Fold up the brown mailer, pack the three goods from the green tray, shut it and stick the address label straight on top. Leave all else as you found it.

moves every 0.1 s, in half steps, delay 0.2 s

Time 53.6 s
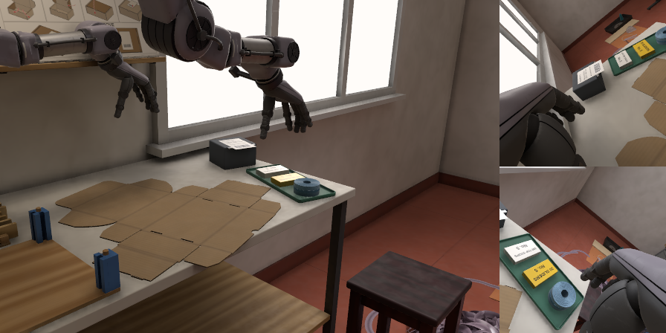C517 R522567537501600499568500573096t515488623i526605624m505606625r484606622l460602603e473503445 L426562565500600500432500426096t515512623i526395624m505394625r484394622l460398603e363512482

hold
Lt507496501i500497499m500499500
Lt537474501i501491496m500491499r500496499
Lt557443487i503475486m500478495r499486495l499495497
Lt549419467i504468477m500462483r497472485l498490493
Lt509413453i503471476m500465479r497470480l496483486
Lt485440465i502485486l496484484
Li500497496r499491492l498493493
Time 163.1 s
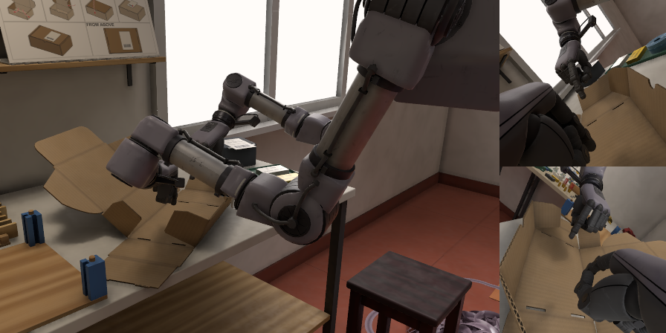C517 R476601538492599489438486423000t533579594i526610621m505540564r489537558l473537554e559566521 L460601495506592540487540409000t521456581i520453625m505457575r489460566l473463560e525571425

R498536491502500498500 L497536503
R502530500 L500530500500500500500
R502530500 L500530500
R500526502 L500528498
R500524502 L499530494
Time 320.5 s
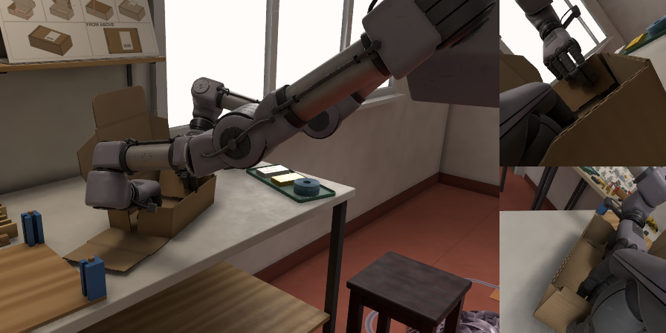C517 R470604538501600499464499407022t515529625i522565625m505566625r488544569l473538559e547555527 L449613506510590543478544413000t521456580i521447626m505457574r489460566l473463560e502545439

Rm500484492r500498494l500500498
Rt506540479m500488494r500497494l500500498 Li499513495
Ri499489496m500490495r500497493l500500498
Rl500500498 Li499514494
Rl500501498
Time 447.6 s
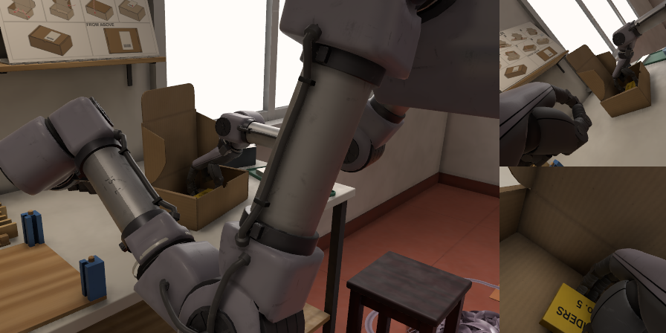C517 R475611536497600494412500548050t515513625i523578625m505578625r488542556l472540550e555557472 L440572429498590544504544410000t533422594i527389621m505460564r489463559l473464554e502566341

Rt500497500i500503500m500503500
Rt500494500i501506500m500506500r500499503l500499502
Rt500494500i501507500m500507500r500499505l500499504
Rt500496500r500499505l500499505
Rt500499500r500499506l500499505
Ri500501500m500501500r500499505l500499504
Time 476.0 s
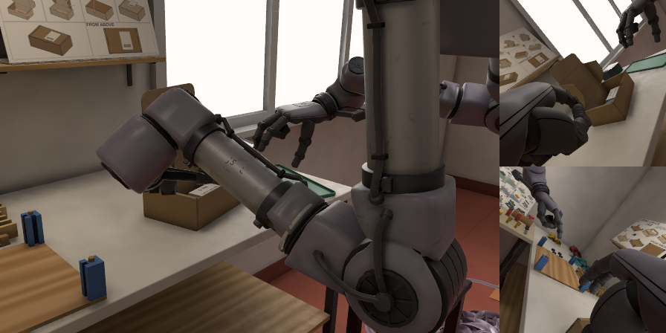C517 R519566492457588481420453464085t515497624i525597625m505597626r489540566l473538559e632535479 L468569427495591542510542410000t533422594i526390621m505460564r489463559l473464554e539551346

hold
hold
hold
hold
hold
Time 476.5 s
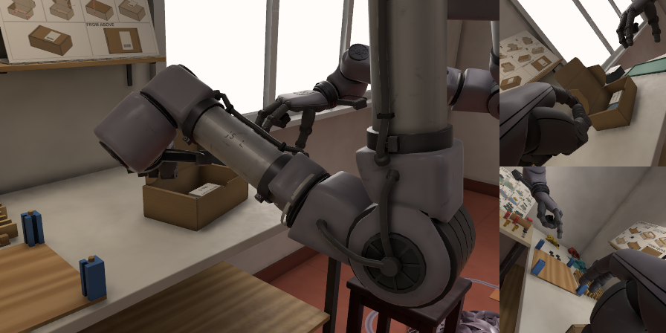C517 R519562492457588481420453464085t515497624i525597625m505597626r489540566l473538559e631531478 L468565427495591542510542410000t533422594i526390621m505460564r489463558l473464554e539546346

B501500499
B505505493
B513513482
B523522470
B531530460
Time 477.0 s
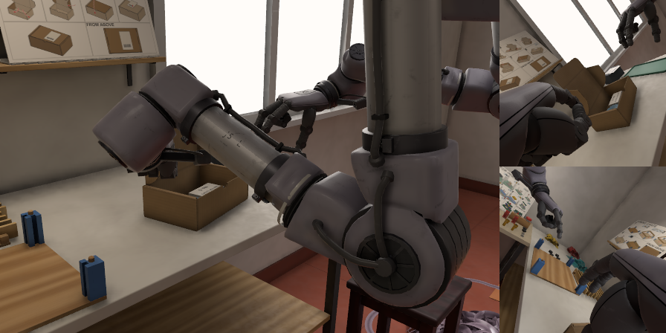C517 R518562493457588482418453467085t515497624i525597625m505597626r489540566l473538559e630530476 L465565430497591542507542410000t533422594i526390621m505460564r489463558l473464554e535546346

B537537451
B542541444
B546543440
B546542440
B544541442
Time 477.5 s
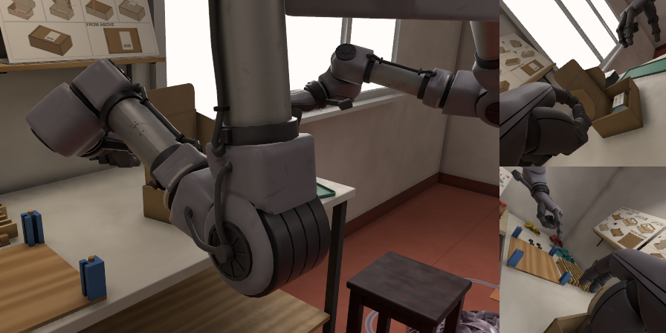C517 R509562498454588490414453482085t515497624i525597625m505597626r489540566l473538559e615530460 L445565445504591542491542410000t533422594i526390621m505460564r489463558l473464554e497546351

B541539446
B536534452
B529528461
B521521472
B512512483
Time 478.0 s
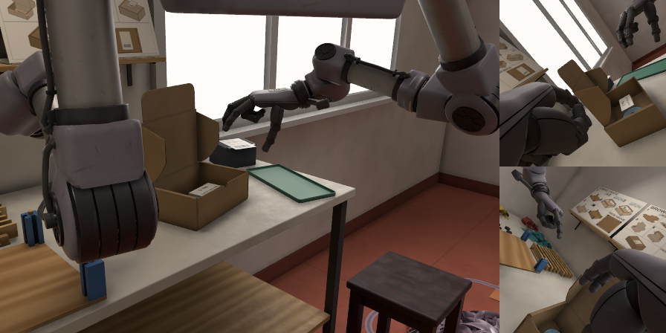C517 R501562505453588500412453499085t515497624i525597625m505597626r489540566l473538559e598530447 L428565465512591540473542413000t533422594i526390621m505460564r489463559l473464554e461546363

hold
hold
hold
hold
hold
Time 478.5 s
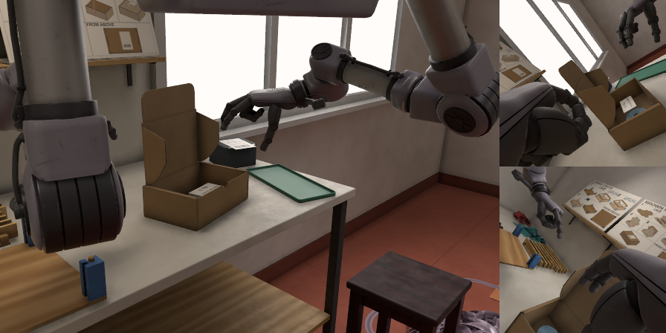C517 R501562506453588501412453501085t515497624i525597625m505597626r489540566l473538559e596530445 L427565468514591540471542414000t533422594i526390621m505460564r489463559l473464554e456546365

hold
hold
Rt509505501i500504499m500501500
Rt538527499i501514496m500513499r500499510l500499503
Rt556555484i504533484m500527496r500514540l500501519
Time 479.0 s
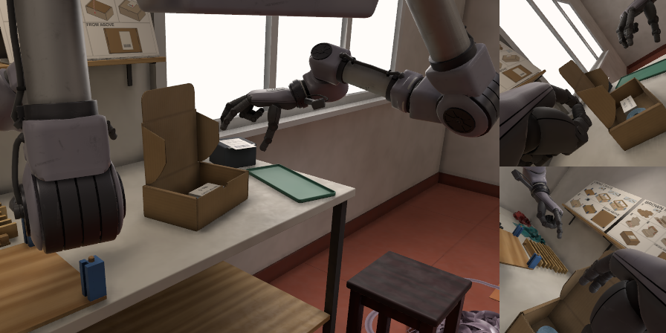C517 R500562506453588501412453501085t517497625i525598625m505597626r489540566l473538559e596530445 L426565469514591540471542414000t533422594i526390621m505460564r489463559l473464554e456546365

Rt546576464i504534480m500546482r496560552l494530542
Rt506579453i503529478m500541479r491601520l485574530
Rt482555465m500521487l483579504
Ri501506494m500509491l489551483
Ri500502497r499510491l496517487
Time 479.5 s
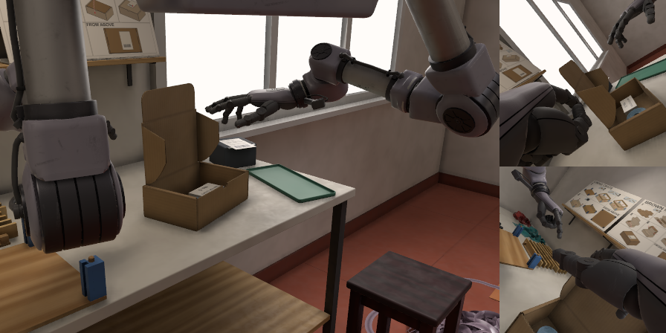C517 R500562506453588501412453501035t567595578i530641600m505650606r481631610l460604600e596530445 L426565469514591540471542414000t533422594i526390621m505460564r489463559l473464554e456546365

Rt495503499r499506494l499505494
R491496502 L494526511500502500500
R478492507500500502500t499501500 L487562524500506500500
R469488510499500504500 L481578533500508500500
R469486510 L478584534500510500500
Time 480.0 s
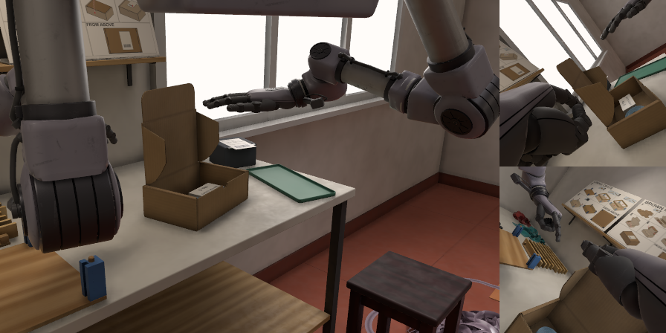C517 R498561507453588501412453501029t556604574i530643597m505653602r480644598l456621585e593533445 L425571471515591540469542415000t533422594i527390621m505460564r489463558l473464554e454547367

R472488508500500502500 L480582535500510500500
R471488510501500504500t501500500 L481580533500508500500
R461480512501500506500 L485574548500510502500
R450472516501502506500t499500500 L491562568500516502500
R443466518501502506500t497501500 L494550583500518500500
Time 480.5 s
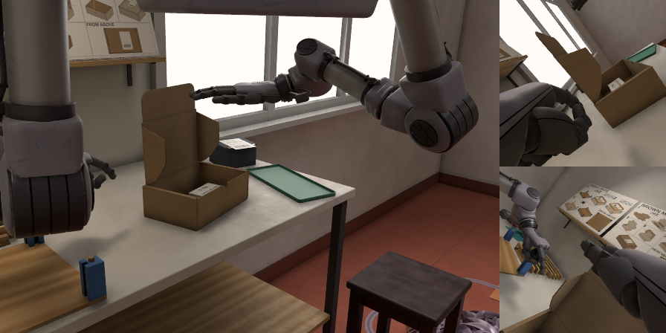C517 R489557509449586501414449501029t557604574i530643597m505653602r480644598l456622585e580539446 L420594481518591538461542418000t533422594i526390621m505460564r489463558l473464554e443547379

R441464518501502506500t496501500 L494548583500518500500
R443476518t499500500 L508538577500514500500
R444492523500502502500 L524522569500510502500
R445502525 L533514563500510502500
R445506525500502500500t501500500 L536514561500510500500
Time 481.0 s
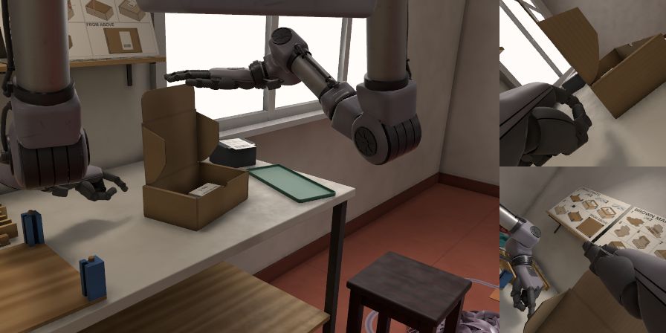C517 R472551515446584502416446503029t555604574i530643597m505653602r480644598l456622585e557545447 L423605505524591535448542426000t533422594i526390621m505460564r489463558l473464554e435542406

R445504525 L533512563500508500500
R446504523 L535512565500508500500
R464502517 L531508546500508502500
R484500507 L525502518
L525504497498504500500
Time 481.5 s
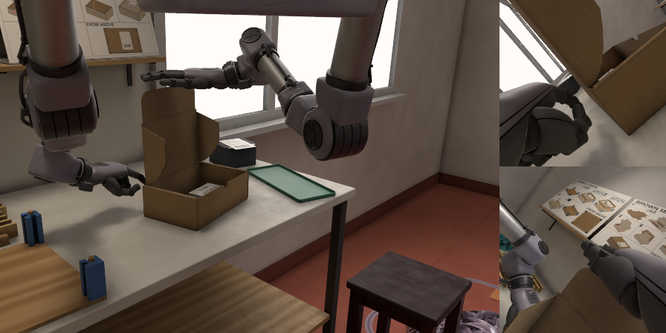C517 R459552521446584502416446504029t555604574i530643597m505653602r480644598l456622585e538545450 L431608519527590533443543430000t533422594i526390621m505460564r489463558l473464554e432530428

R503502497500502500500 L525502497498504500500
L515498505500504500500
hold
hold
hold
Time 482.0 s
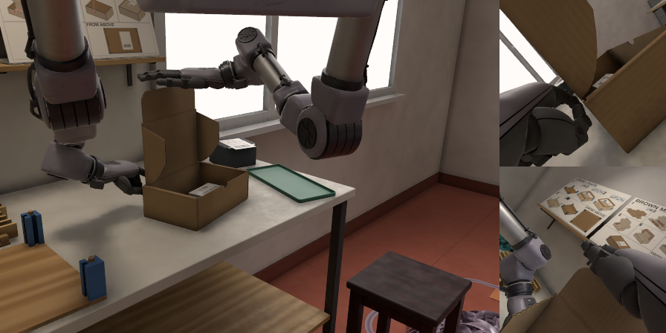C517 R459552521446584503416446504029t555604574i530643597m505653602r480644598l456622585e537545450 L436608519528591532441542431000t533422594i526390621m505460564r489463558l473464554e434529429

hold
R502514500
R502528500
R502534498
R505528497
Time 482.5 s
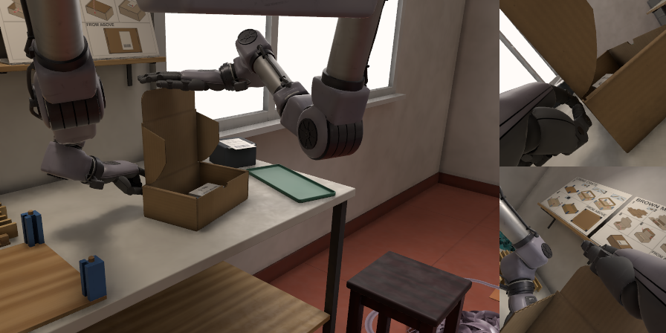C517 R459555521446584503416446504029t555604574i530643597m505653602r480644598l456622585e538545450 L436608519528591532441542431000t533422594i526390621m505460564r489463558l473464554e434529429

R517520489
R531512482502500502500l500501500
R538512478l500501500
R538512478498500502500l500499502
R531518482497500503500l501496504
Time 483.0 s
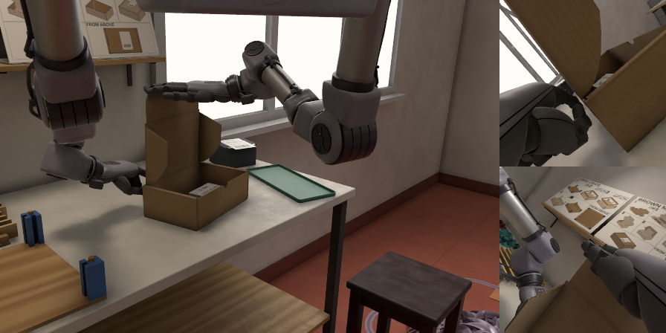C517 R465559518444583504417444504030t555604574i530644596m505654601r480645597l455625582e546546446 L436608519528591532441542431000t533422594i526390621m505460564r489463558l473464554e433529429

R524524485499500506500i500499502l501496505
R522528484498500508500l501495506
R520532484496500507500l501497505
R516540483497498516500i500499501m500499502l501495506 L500500498
R514546483495498523500r500498503l501495507
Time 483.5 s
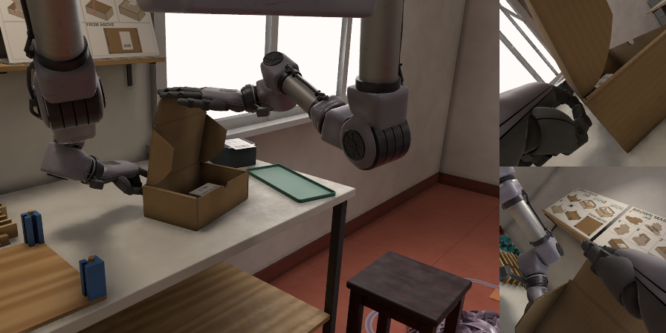C517 R471562514437578505422437502030t555604574i530645596m505654600r480646595l455626580e558546442 L436608519528591532441542431000t533422594i526390621m505460564r489463558l473464554e433529429

R513552480494498525500m500497503l502493509
R508552481494500525500i500498502m500496504r501496505l502492510
R505548487493500521500i500499501r501495506
R504542491494500517500m500501499r500498502l502492509
R504540491497498514500i500501499r500501499l502493508
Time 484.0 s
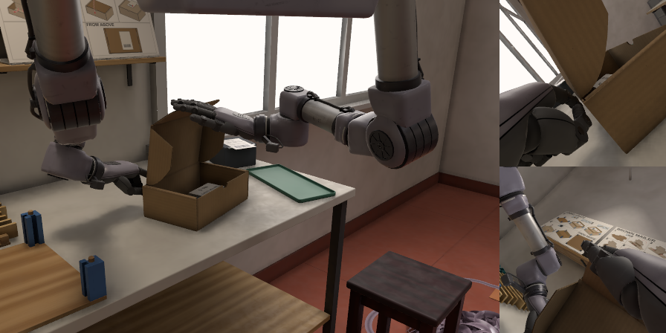C517 R473572509420559505441419502028t555604574i530642598m505652603r480643599l455624583e567544442 L436608519528591532441542431000t533422594i526390621m505460564r489463558l473464554e434530429

R502538490497498512500l502493508
R501534494496500507500r500501498
R501536494497500503500l501496504
R501534496500498502500l501496504
R500534498l501497503
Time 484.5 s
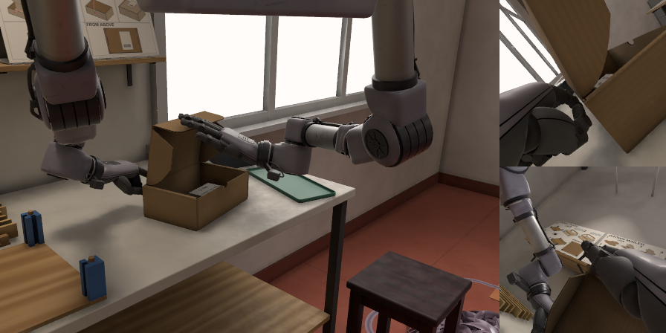C517 R474581508414551505449414502029t555604574i530643597m505653602r480644598l457618590e564545444 L436608519528591532441542431000t533422594i526390621m505460564r489463558l473464554e434530429

R500536498498498498500l501498502
R500538500498500491500
R493536505497500487500l500498501
R492528507497500487500l500499501
R513514497499500487500l500499500
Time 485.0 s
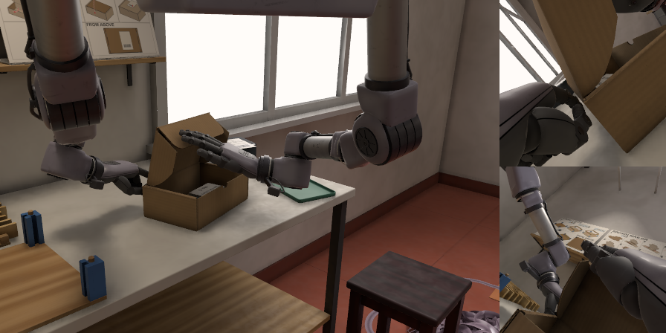C517 R474591508417555505445416502029t555604574i530643597m505653602r480644597l456619588e561545447 L436608519528591532441542431000t533422594i526390621m505460564r489463558l473464554e434530429

R539496482498500489500r500499501l500502498
R553490471498500491500r500499502l499503496
R553486471498500491500r500498503l499503497
R550468478495498485500r500500501
R548448486491498476500
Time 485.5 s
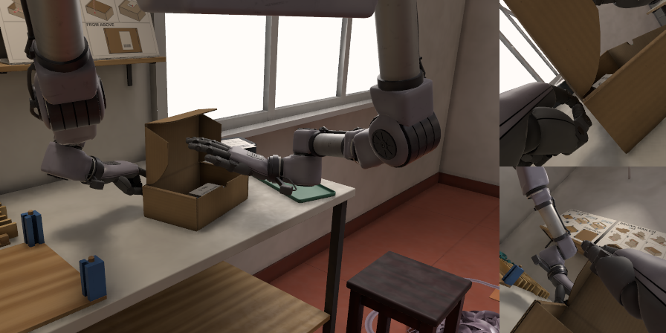C517 R484590503422562504438422503029t555604574i530643597m505653602r480645597l456621586e571543441 L436608519528591532441542431000t533422594i526390621m505460564r489463558l473464554e434530429

R545440489489498473500
R543438489490498471500
R541436489488498471500
R539436490488498471500
R534434493486498468500
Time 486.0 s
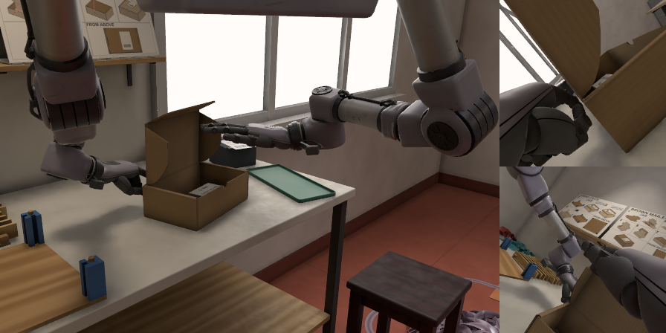C517 R498575500441580496420441508029t555604574i530643597m505653602r480645598l456622585e591535438 L436608519528591532441542431000t533422594i526390621m505460564r489463558l473464554e434530429

R527436498484500468500
R522436503485500466500
R520438504484500468500
R512460503490500479500
hold
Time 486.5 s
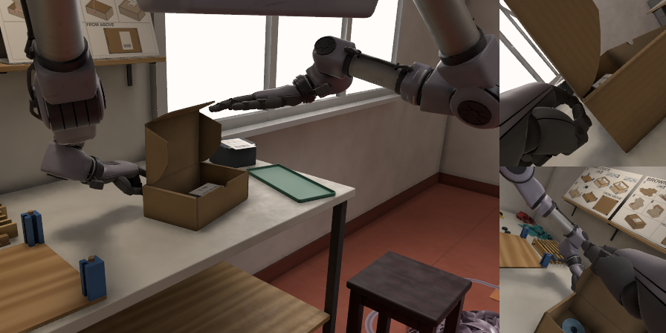C517 R507556499470594484405472514029t555604574i530643597m505653602r480645598l456622585e602525448 L436608519528591532441542431000t533422594i526390621m505460564r489463558l473464554e434530429

hold
hold
hold
Rt510493504i499495506m500498503
Rt523469519i498484515m500487511r501494506l500499502
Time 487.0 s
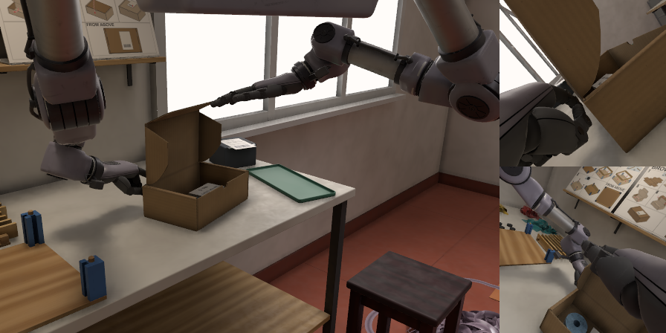C517 R507556499471594483405473514029t555604574i530643597m505653602r480645598l456622585e602525449 L436608519528591532441542431000t533422594i526390621m505460564r489463558l473464554e434530429

Rt515439537i497476520m500471519r502484514l501497504
Rt481416545i497470520m500469516r503476517l502490510
Rt443415531i498478513m500473511r503475515l504483515
Ri499488506m500483505r502479510l503487511
Rt466471499i499495502m500488502r501487505
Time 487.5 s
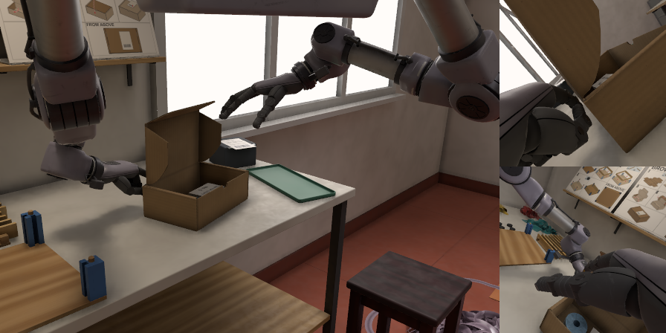C517 R507556499471594483405473514082t550517624i526611622m505619623r483620616l458612596e602525449 L436608519528591532441542431000t533422594i526390621m505460564r489463558l473464554e434530429

Rt486489497r501493502l501496503
R495498503498500500500t494501500i500497501m500495500r500495501l501496503
R474488515495498495500t498507500i499495501m500494500r501494500l501494504
R448478530492498490500t500511501i499492501m500491500r501491500l502493504
R433474536490500488500t500511500i499491500m500490500r501490500l502492504
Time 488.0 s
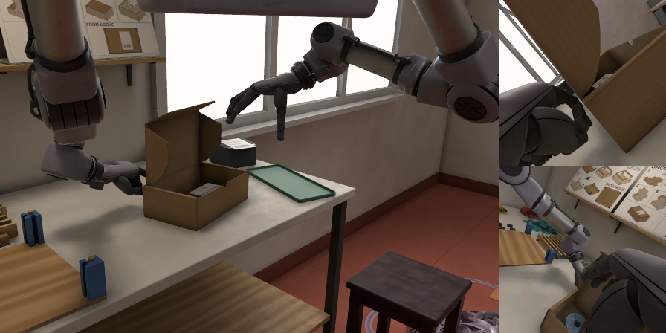C517 R505555500473594481404475514096t515493624i526603625m505604625r484604622l460601604e596529450 L436608519528591532441542431000t533422594i526390621m505460564r489463558l473464554e434530429

R433472536488500487500t500505500i499490500m500490500r501490500l502492503
R437472535488498487500t500504500i500495500m500494500r501495500l501496502
R437472535490498488500t499500500i500499500m500499500r500495500l501497501
R435474535490498488500t500511500i500495500m500498500
R433476535490500488500t500501500i500498500r500499500
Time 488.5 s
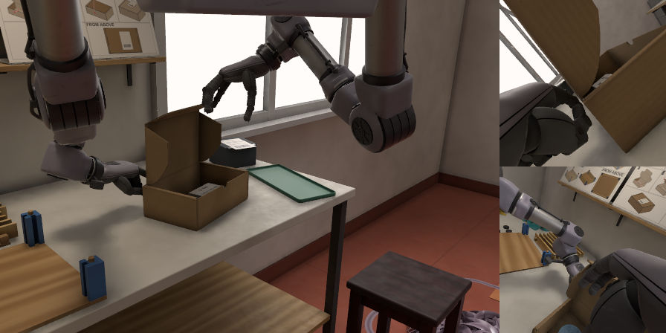C517 R486547511484594470402488515074t515503625i525592625m505592625r485591622l463591608e555543459 L436608519528591532441542431000t533422594i526390621m505460564r489463558l473464554e434530429

R423486532492502488500t500505500i500496500m500497500r500499500
R411498532492504488500t500496500i500501500
R404502528490504488500
R403502530492504488500i500501500
R405504532492506488500
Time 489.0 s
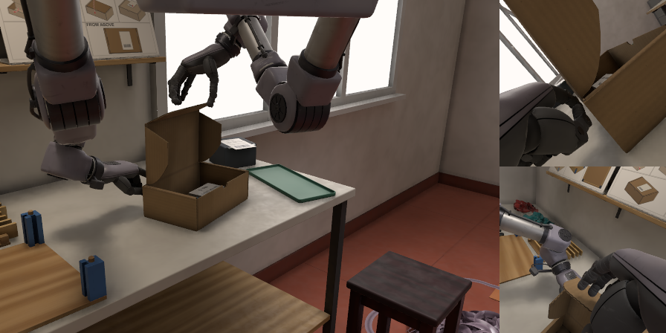C517 R466545518493592462402500517068t515506625i524589625m505589625r485589622l463590609e519536467 L435608519528591532441542431000t533422594i526390621m505460564r489463558l473464554e434530429

R416508529494506490500
R452522514497504495500
R497534497
R523538489
R525532487
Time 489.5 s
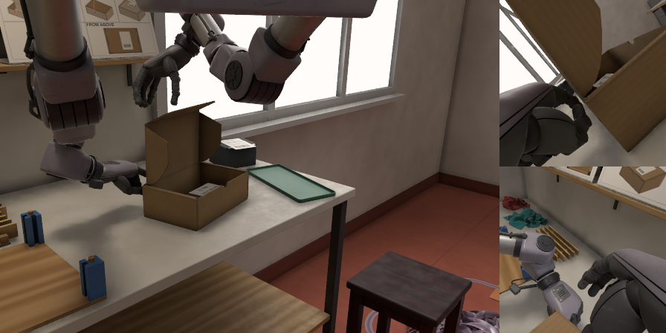C517 R449549522499590457402508520069t515505625i524589625m505589625r485589622l463590609e505527470 L435608519528591532441542431000t533422594i526390621m505460564r489463558l473464554e434530429

R523528489
R525528487
R530532484
R535538481t499499499
R535538481
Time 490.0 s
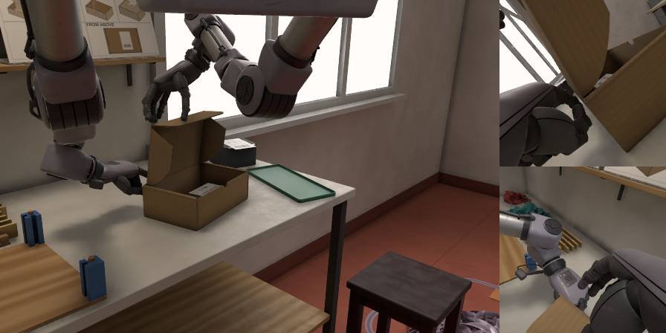C517 R458558518498590457402508521069t516505625i524589625m505589625r485589622l463590609e511533465 L436608519528591532441542431000t533422594i526390621m505460564r489463558l473464554e434530429

R531538480
R524542485t499500500
R516544491
R514546493
R514546493i500498500
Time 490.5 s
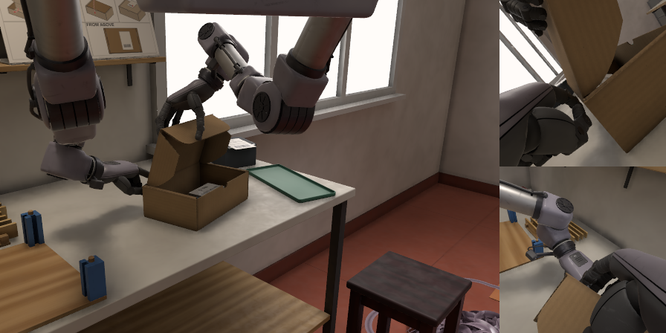C517 R464568514498590457402508520072t515503624i524590625m505589625r485589622l463590609e518538460 L436608519528591532441542431000t533422594i526390621m505460564r489463558l473464554e434530429

R511542494502502502500t499502501
R509542496503504507500t498504501
R509540498502504509500i500497501m500498501
R509540498502504509500t499505501i500496501m500499501l500499501
R511538496501508513500t500509500i500495500m500497500r500498500l501495501
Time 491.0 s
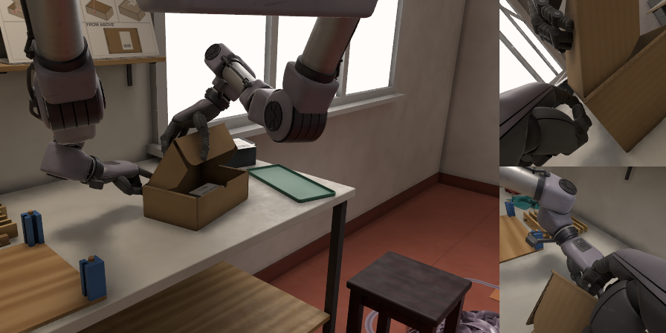C517 R466578513493591459403502523074t515501624i524590625m505591625r485590621l463590609e524541456 L436608519528591532441542431000t533422594i526390621m505460564r489463558l473464554e434530429

R515532495503510515500m500496500l501494501
R517532496504510517500i500497500l501497500
R519532496504510517500t501506500m500495500r500496501l499505499
R524530493503508513500t501507500i500497500r500498501
R528530492500508508500i500497500r500498500
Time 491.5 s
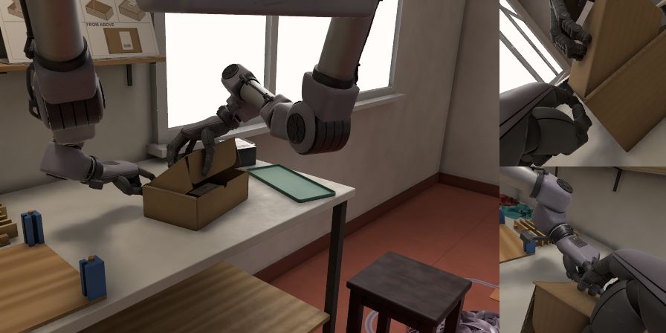C517 R468585513474590464406484529069t515504624i524586625m505590625r485591621l464584610e536545451 L435608519528591532441542431000t533422594i526390621m505460564r489463558l473464554e434530429

R527528489t500507500r500499500
R521524488497500493500r500498500
R512516492500496484500r500497501
R507510495501494476500t500506500r500497501
R503508495500494471500t500504500i500501500m500492500r500497501
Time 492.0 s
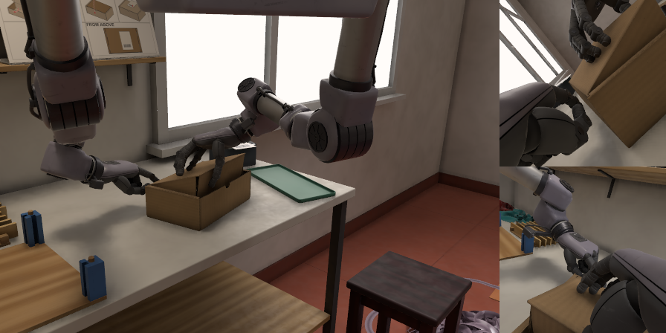C517 R473589511471590467406481530069t515505624i524583625m505595625r485597621l463589609e541546448 L435608519528591532441542431000t533422594i526390621m505460564r489463558l473464554e434530429

R501508496501492469500t500504500i500502500r500497501
R501514496505492468500t500504500m500491500r500497501
R501514496507494469500t500507501
R503498495509496475500t499513501i500498500m500489501
R511482494510498482500t500517501i500496500r500496501
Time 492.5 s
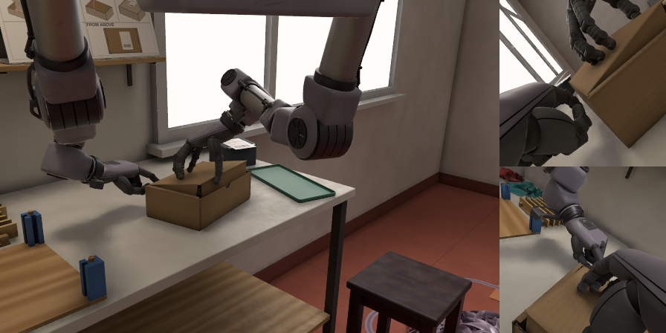C517 R473590511492596474403499524077t516499624i524584625m505597624r485599621l463587610e530545446 L436608519528591532441542431000t533422594i526390621m505460564r489463558l473464554e434530429

R527484498513500488500t500511500i500499500m500493500
R541496501513500495500t500497500i501507500m500502500r500498500l499504499
R551504501513500497500t499488500i501511500m500506500r500498500l499505498
R549508499511500498500i501509500m500506500
R529514500506500499500
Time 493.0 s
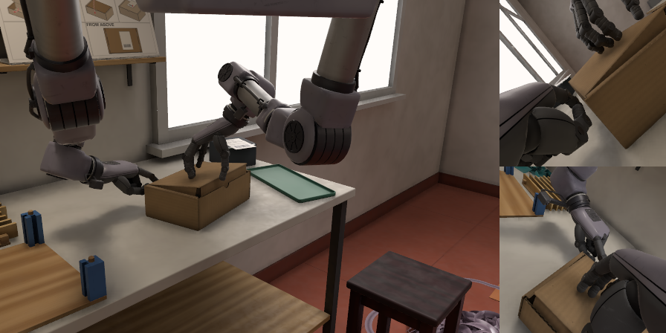C517 R482588511500599486403504524068t515506625i524589626m505590625r485594622l463590609e534546440 L436608519528591532441542431000t533422594i526390621m505460564r489463558l473464554e434530429

R510522500
R502526500
R500524500m500499501l500499501
R500514500m500499501
R502504498m500499501l500500501
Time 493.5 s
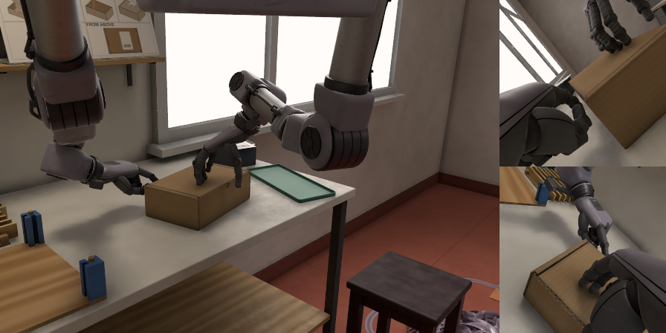C517 R486593512500599489403503524078t515501625i525593626m505594625r485594622l462592608e538547439 L436608519528591532441542431000t533422594i526390621m505460564r489463558l473464554e434530429

R505482497501500504500l500501500
R507456495503502513500
R507440497504502517500
R507444497503502515500
R502466498502502511500
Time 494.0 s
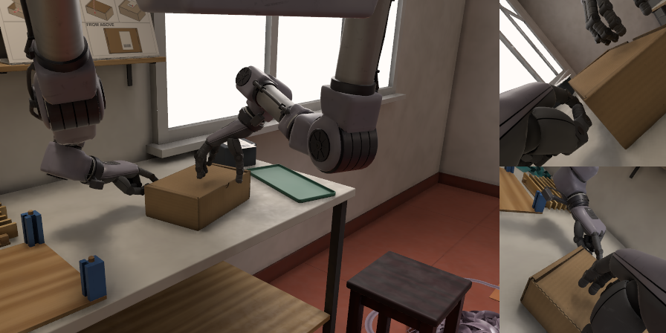C517 R487585511492599492403494525077t515501625i525593626m505593626r485594622l462593608e543547437 L436608519528591532441542431000t533422594i526390621m505460564r489463558l473464554e434530429

R500488498
hold
hold
R501494513507506508500 L480490479500494500500
R501488523513512513500 L461480455500488500500
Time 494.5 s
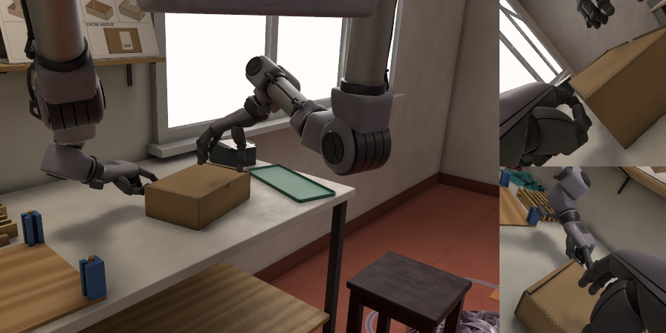C517 R487580511487599493404489525077t515501625i525593626m505593626r485594622l462593608e546547437 L436608519528591532441542431000t533422594i526390621m505460564r489463558l473464554e434530429

R504488521515512516500 L458480440500488500500
R501486525515512518500 L457476444500488500500
R500486529515514518500 L456474449500486500500
R503486525515514518500 L458472448500486498500
R513482513514514519500 L478456442500488498500
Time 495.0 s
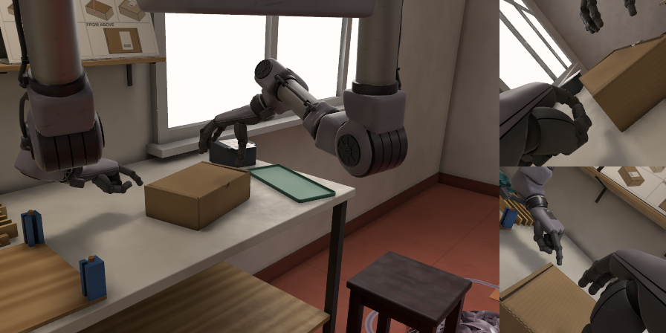C517 R487576518473596508410472534077t515501625i525593626m505593626r485594622l462593608e554547435 L424602506523591534449542425000t533422594i526390621m505460564r489463558l473464554e438542408

R523474505512514519500 L499436438500490500500
R531472499510512519500 L513428439500490500500
R529472498510512519500 L513426441500490500500
R529472498510512519500 L511424441500490498500
R527476498508510518500 L510432443500490498500
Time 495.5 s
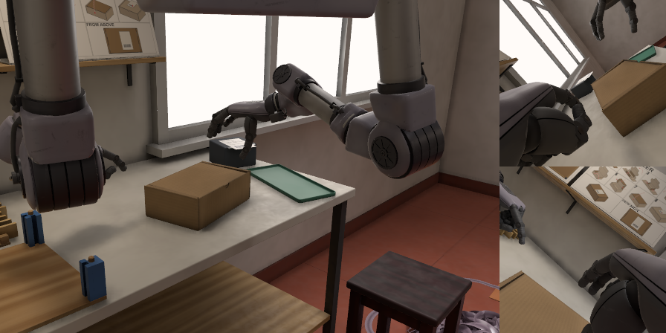C517 R492569521458588522422452540077t515501625i525593626m505593626r485594622l462593608e568545430 L423585489519591537457542420000t533422594i526390621m505460564r489463558l473464554e445547387

R516484500506506511500 L508458465
L503484488
hold
L500500502500500500500
hold
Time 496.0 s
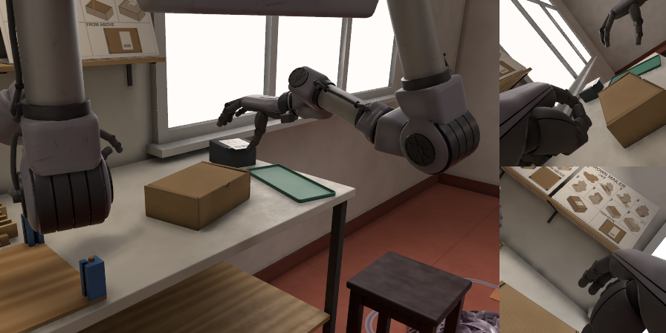C517 R495565521452583528428444542077t515501625i525593626m505593626r485594622l462593608e576542428 L424575482518591538461542418000t533422594i526390621m505460564r489463558l473464554e449548379

hold
hold
Rt500498500i500502500m500501500r500498500
Rt500494500i501506500m500504500r501483497l502492502
Rt500491499i501507500m500509500r504456480l507467500
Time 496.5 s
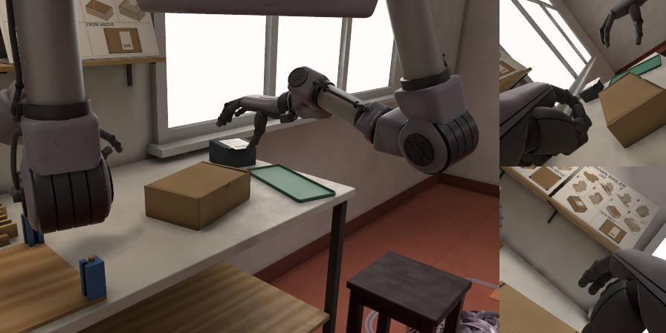C517 R496565521452583528428444542080t515499625i525594626m505594626r485592622l462592608e576542428 L424575482518591538461542418000t533422594i526390621m505460564r489463558l473464554e449548379

Rt501490499i501507500m500511500r503453460l511448479
Ri501507499m500509500r502469451l508457455
Rr500489470l503482456
Rt500498500l500499475
Rr500500495l500501492
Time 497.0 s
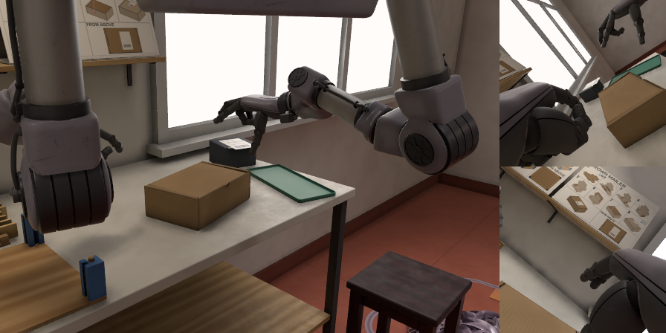C517 R496565521452583528428444542096t515488623i526605625m505606626r489540571l473537565e576542428 L424575482518591538461542418000t533422594i526390621m505460564r489463558l473464554e449548379

Rl500500497
Lt505498500i501495498m500501506r500500501
Rr500500499 Lt514491497i502483491m500496534r501503516l500502506
Lt519484491i502478486m500455561r499480552l500496530
Lt516480483i503478483m500396537r494426556l492459549
